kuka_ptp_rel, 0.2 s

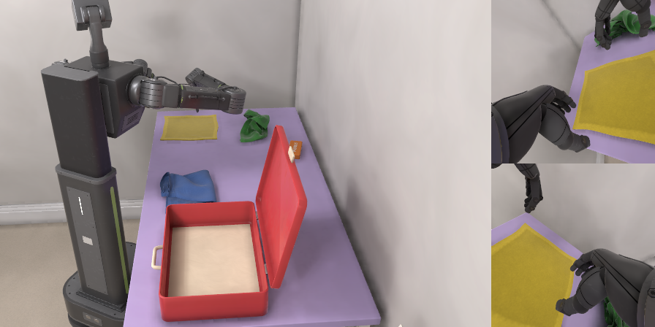R joints 71 46 -81 112 48 -66 51, 531 -117 137, 0 0 -100, 94 33 0, 53, tips 13 6 104, 18 72 105, 3 72 105, -11 72 102, -23 74 92. L joints 65 40 -75 113 44 -72 53, 519 77 135, -1 0 -100, -94 34 1, 52, tips 12 -7 104, 18 -72 105, 3 -72 105, -11 -73 102, -23 -74 92. Torso joints 691. Base. Camera -1319 -1230 1097, 78 37 -51, 43 -90 0

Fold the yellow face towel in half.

R: PTP_REL {A1 0.53, A2 -5.07, A3 0.25, A4 -8.99, A5 1.27, A6 1.90, A7 -3.50}
R: GRIP(52.6)
L: PTP_REL {A1 0.00, A2 -2.43, A3 0.27, A4 -4.86, A5 -1.33, A6 -0.07, A7 1.08}
L: GRIP(52.2)
